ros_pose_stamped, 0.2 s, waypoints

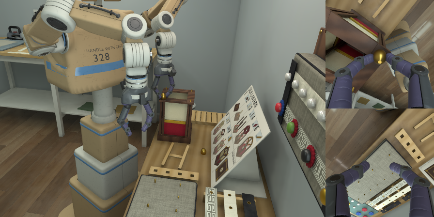R 481 -238 251, -1 0 -100, 29 96 0, 36, tips 0 -26 146, 0 26 146. L 322 83 225, 0 0 -100, -35 -94 0, 18, tips 0 17 145, 0 -17 146. Base. Camera 988 -738 668, -57 70 -43, 77 64 3
right_pose: {position: {x: 0.4807, y: -0.2380, z: 0.2507}, orientation: {x: -0.145, y: -0.989, z: 0.000, w: 0.003}}
right_gripper: {position: 0.0357}
right_thumb: {thumb_x: 0.0000, thumb_y: -0.0265, thumb_z: 0.1458}
right_index: {index_x: 0.0000, index_y: 0.0258, index_z: 0.1460}
left_pose: {position: {x: 0.3222, y: 0.0825, z: 0.2247}, orientation: {x: 0.984, y: -0.178, z: -0.002, w: 0.002}}
left_gripper: {position: 0.0177}
left_thumb: {thumb_x: 0.0000, thumb_y: 0.0175, thumb_z: 0.1453}
left_index: {index_x: 0.0000, index_y: -0.0168, index_z: 0.1458}
base: {forward: 0.0000, left: 0.0000, turn_left: 0.000}

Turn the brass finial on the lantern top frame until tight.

right_pose: {position: {x: 0.4808, y: -0.2374, z: 0.2509}, orientation: {x: -0.145, y: -0.989, z: 0.000, w: 0.003}}
right_gripper: {position: 0.0354}
right_thumb: {thumb_x: 0.0000, thumb_y: -0.0271, thumb_z: 0.1458}
right_index: {index_x: 0.0000, index_y: 0.0259, index_z: 0.1460}
left_pose: {position: {x: 0.3224, y: 0.0820, z: 0.2256}, orientation: {x: 0.963, y: -0.270, z: -0.001, w: 0.000}}
left_gripper: {position: 0.0026}
left_thumb: {thumb_x: 0.0000, thumb_y: -0.0053, thumb_z: 0.1344}
left_index: {index_x: 0.0000, index_y: 0.0160, index_z: 0.1279}
base: {forward: 0.0006, left: -0.0002, turn_left: 0.000}
